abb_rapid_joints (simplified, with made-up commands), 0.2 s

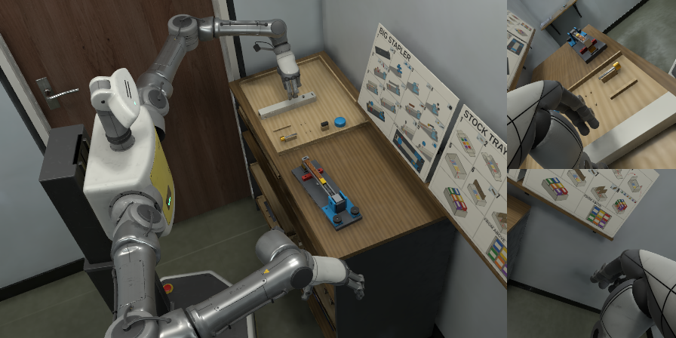R joints 50 104 -42 111 -91 58 -150, 532 -419 254, 0 0 -100, 100 -1 0, 104, tips 9 -10 133, 25 112 135, 7 113 135, -11 113 131. L joints 41 88 -47 82 131 -71 -79, 545 552 76, 1 -1 -100, -27 96 -1, 45, tips 14 -20 134, 25 -81 136, 7 -81 135, -11 -43 72. Torso joints 712. Base. Camera 442 -1109 1428, -3 69 -72, 99 -9 -13
T_ROB_R: MoveAbsJ [50.1,104.2,-41.9,111.2,-90.7,58.1,-149.9], v10, fine, tool0;
T_ROB_R: g_MoveTo 103.7;
T_ROB_R: Set_thumb [8.8,-10.0,133.1];
T_ROB_R: Set_index [24.9,112.3,134.9];
T_ROB_R: Set_middle [6.5,112.7,135.3];
T_ROB_R: Set_ring [-11.4,113.1,131.3];
T_ROB_L: MoveAbsJ [41.1,87.6,-47.4,82.3,130.5,-71.0,-79.0], v10, fine, tool0;
T_ROB_L: g_MoveTo 45.3;
T_ROB_L: Set_thumb [13.5,-19.8,134.1];
T_ROB_L: Set_index [25.4,-81.4,135.6];
T_ROB_L: Set_middle [7.0,-81.1,135.2];
T_ROB_L: Set_ring [-10.7,-43.3,71.9];
Set_torso [712.1];
Set_base [0.0,0.0,0.0];

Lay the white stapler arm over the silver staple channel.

T_ROB_R: MoveAbsJ [50.1,104.2,-41.9,111.3,-90.7,58.1,-149.9], v10, fine, tool0;
T_ROB_L: MoveAbsJ [41.0,87.3,-47.6,82.1,129.9,-71.2,-78.9], v30, fine, tool0;
T_ROB_L: g_MoveTo 45.2;
T_ROB_L: Set_thumb [13.7,-19.7,134.1];
T_ROB_L: Set_ring [-10.7,-42.6,71.2];
